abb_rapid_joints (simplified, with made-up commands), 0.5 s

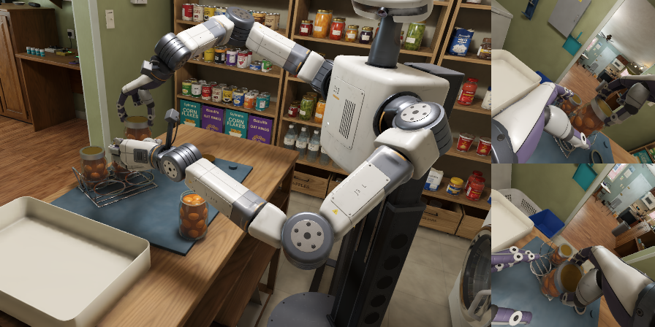R joints 115 29 -115 87 -105 77 -92, 664 -175 265, 0 0 -100, 87 -49 0, 65, tips 15 8 125, 24 88 125, 6 88 125, -10 43 56, -22 42 51. L joints 54 19 -55 83 61 -26 73, 663 -97 227, -1 -97 -25, -100 1 0, 96, tips 15 9 124, 21 -101 126, 4 -102 126, -13 -103 122, -28 -102 104. Torso joints 722. Base. Camera 612 801 623, -24 -86 -45, -97 23 8
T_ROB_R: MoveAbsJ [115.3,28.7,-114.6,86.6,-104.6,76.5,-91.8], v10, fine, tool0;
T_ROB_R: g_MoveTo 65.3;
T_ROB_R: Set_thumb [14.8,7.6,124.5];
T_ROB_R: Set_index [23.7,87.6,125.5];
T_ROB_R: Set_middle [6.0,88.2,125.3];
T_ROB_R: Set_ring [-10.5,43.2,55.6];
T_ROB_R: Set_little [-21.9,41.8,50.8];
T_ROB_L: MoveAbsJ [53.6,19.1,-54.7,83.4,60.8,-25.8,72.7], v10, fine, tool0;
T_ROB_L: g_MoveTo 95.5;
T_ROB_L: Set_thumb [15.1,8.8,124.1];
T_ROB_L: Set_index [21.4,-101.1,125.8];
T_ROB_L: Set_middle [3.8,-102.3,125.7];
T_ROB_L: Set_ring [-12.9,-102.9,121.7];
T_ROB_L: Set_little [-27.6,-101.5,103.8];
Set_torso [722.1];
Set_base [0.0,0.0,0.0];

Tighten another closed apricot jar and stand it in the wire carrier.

T_ROB_R: MoveAbsJ [115.7,29.7,-114.0,85.7,-104.1,75.0,-96.4], v30, fine, tool0;
T_ROB_R: g_MoveTo 50.5;
T_ROB_R: Set_thumb [16.7,40.3,118.6];
T_ROB_R: Set_index [22.7,72.5,124.7];
T_ROB_R: Set_middle [6.0,70.1,121.4];
T_ROB_R: Set_ring [-10.7,42.9,55.6];
T_ROB_R: Set_little [-21.1,40.9,51.6];
T_ROB_L: MoveAbsJ [53.5,7.5,-55.3,73.9,51.9,-24.2,75.3], v200, fine, tool0;
T_ROB_L: g_MoveTo 95.2;
T_ROB_L: Set_thumb [15.1,8.3,124.3];
T_ROB_L: Set_index [21.4,-102.6,125.6];
T_ROB_L: Set_middle [3.8,-102.5,125.7];
T_ROB_L: Set_ring [-12.9,-103.0,121.7];
T_ROB_L: Set_little [-28.4,-102.2,104.0];
Set_base [0.1,0.0,0.0];
